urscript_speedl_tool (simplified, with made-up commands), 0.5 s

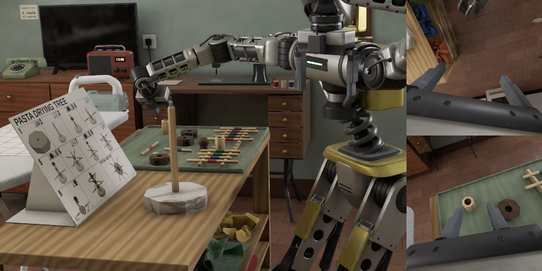R -159 486 2362, 30 68 67, 93 -4 -37, 49. L 248 255 1411, 0 100 0, 74 0 -67, 110. Base. Camera 1391, -1 24 97, 100 4 0

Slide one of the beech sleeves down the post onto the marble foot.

right: speedl(in_tool([0.028, -0.025, 0.029, -0.06, 0.08, 0.10]), a=5)
right: rq_move(141)
left: speedl(in_tool([0.000, 0.000, 0.000, 0.00, 0.00, 0.00]), a=5)
left: rq_move(0)
set_base([0.000, 0.000, 0.000])
